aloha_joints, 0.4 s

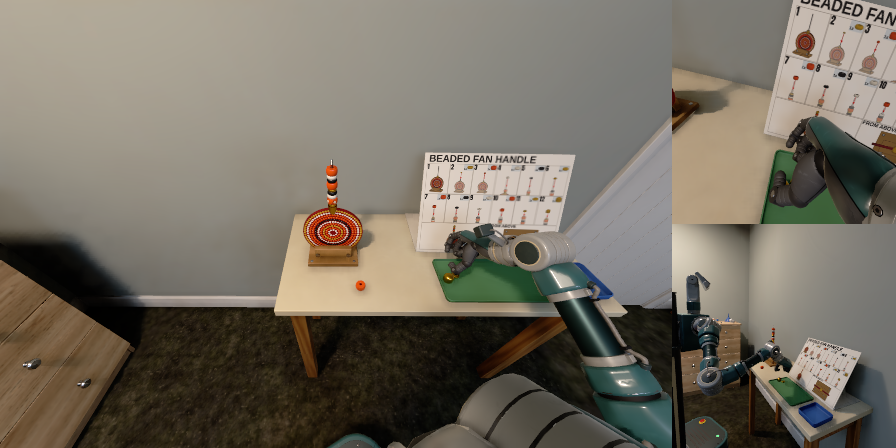R joints -36 43 54 117 65 -68 29, 360 -483 63, 24 35 -91, 83 -56 0, 23, tips 16 20 107, 17 73 108, 6 44 73, -10 40 64, -22 40 57. Torso joints 527. Base. Head -25 42. Camera 126 -40 555, 67 -31 -67, -42 -91 0
[-0.621, 0.752, 0.950, 2.034, 1.141, -1.192, 0.499, 0.24, 0.016, 0.020, 0.107, 0.017, 0.073, 0.108, 0.006, 0.044, 0.073, -0.010, 0.040, 0.064, -0.022, 0.040, 0.057, 0.527, 0.000, 0.000, 0.000, -0.437, 0.732]

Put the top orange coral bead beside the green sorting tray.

[-0.501, 0.978, 0.845, 2.141, 1.125, -1.288, 0.795, 0.24, 0.016, 0.020, 0.107, 0.016, 0.073, 0.108, 0.006, 0.044, 0.074, -0.010, 0.040, 0.066, -0.022, 0.040, 0.059, 0.527, 0.000, 0.000, 0.000, -0.435, 0.733]
